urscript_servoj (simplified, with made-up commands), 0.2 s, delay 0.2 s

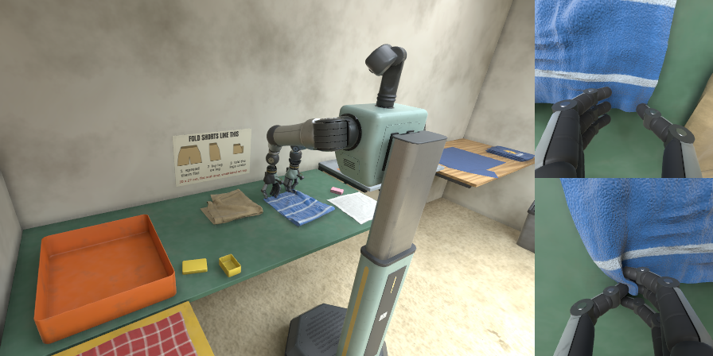R joints 74 -5 -129 26 -55 24 39, 654 -94 19, 1 3 -100, -11 99 2, 1, tips 0 -2 141, 23 6 144, 0 17 146, -23 0 142. L joints 75 2 -114 41 -62 8 51, 626 83 32, 0 -1 -100, -10 99 -1, 36, tips 0 27 145, 23 -26 147, 0 -26 147, -23 -26 147. Torso joints 855. Base. Camera -613 944 830, 75 -51 -42, -53 -84 7
right: servoj([1.2880, -0.0958, -2.2550, 0.4564, -0.9544, 0.4259, 0.6776])
right: rq_move(253)
right: set_thumb([0.000, -0.002, 0.141])
right: set_index([0.023, 0.006, 0.144])
right: set_middle([0.000, 0.017, 0.146])
right: set_ring([-0.023, 0.000, 0.142])
left: servoj([1.3146, 0.0306, -1.9977, 0.7221, -1.0788, 0.1428, 0.8880])
left: rq_move(183)
left: set_thumb([0.000, 0.027, 0.145])
left: set_index([0.023, -0.026, 0.147])
left: set_middle([0.000, -0.026, 0.147])
left: set_ring([-0.023, -0.026, 0.147])
set_torso([0.855])
set_base([0.000, 0.000, 0.0000])

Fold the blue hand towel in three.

right: servoj([1.2820, -0.1009, -2.2630, 0.4464, -0.9518, 0.4301, 0.6789])
right: rq_move(255)
right: set_thumb([0.000, 0.011, 0.133])
right: set_index([0.023, 0.000, 0.141])
right: set_middle([0.000, 0.001, 0.141])
right: set_ring([-0.023, 0.000, 0.141])
left: servoj([1.3166, 0.0444, -1.9901, 0.7388, -1.0783, 0.1427, 0.8874])
left: rq_move(126)
left: set_thumb([0.000, 0.042, 0.145])
left: set_index([0.023, -0.040, 0.147])
left: set_middle([0.000, -0.040, 0.147])
left: set_ring([-0.023, -0.040, 0.147])
